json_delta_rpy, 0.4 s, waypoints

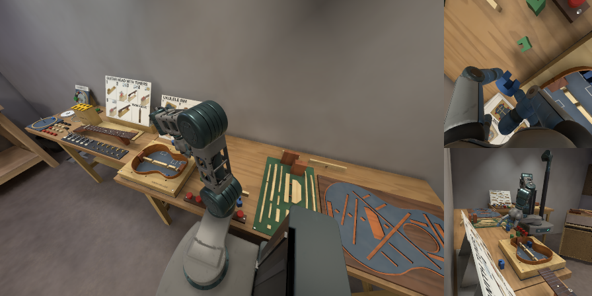R 298 -376 131, -18 -24 -95, 98 -2 -18, 35, tips 0 -52 159, -24 0 99, 0 2 150, -99 0 153. Base. Head -69 43. Camera -32 85 694, 26 -68 -68, -94 -35 0

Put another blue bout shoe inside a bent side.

{"arm": {"position": {"x": 0.5, "y": 0.0, "z": -0.1}, "rotation": {"roll": 0.0, "pitch": 0.1, "yaw": 0.0}, "grip": 0.13, "thumb": {"thumb_x": 0.0, "thumb_y": 15.5, "thumb_z": -2.4}, "index": {"index_x": 0.2, "index_y": 0.0, "index_z": 0.6}, "middle": {"middle_x": 0.0, "middle_y": -15.9, "middle_z": -11.9}, "ring": {"ring_x": -0.4, "ring_y": 0.0, "ring_z": -0.2}}, "base": {"forward": 96.4, "left": 0.4, "turn_left": 0.6}, "head": {"pan": 0.1, "tilt": 0.0}}
